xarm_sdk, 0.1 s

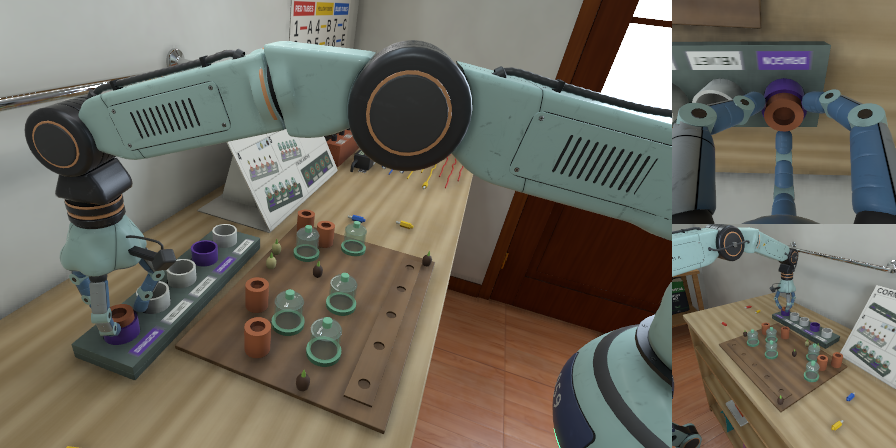R 674 143 66, 0 0 -100, 46 89 0, 40, tips 0 -28 147, 24 14 146, -24 14 147. Base. Camera 279 454 481, 26 -83 -49, -93 -35 11
arm.set_servo_cartesian([674.3, 143.1, 65.7, -179.9, -0.1, 152.6])
arm.set_gripper_position(241)
arm.move_thumb(0.0, -28.3, 146.6)
arm.move_index(24.3, 13.8, 146.4)
arm.move_middle(-24.4, 14.0, 146.9)
base.move(0.0, 0.0, 0.0)

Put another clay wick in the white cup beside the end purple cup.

arm.set_servo_cartesian([674.4, 143.1, 65.9, -179.9, 0.0, 152.6])
arm.set_gripper_position(290)
arm.move_thumb(0.0, -32.8, 146.5)
arm.move_index(27.3, 15.9, 146.4)
arm.move_middle(-28.2, 16.7, 147.0)
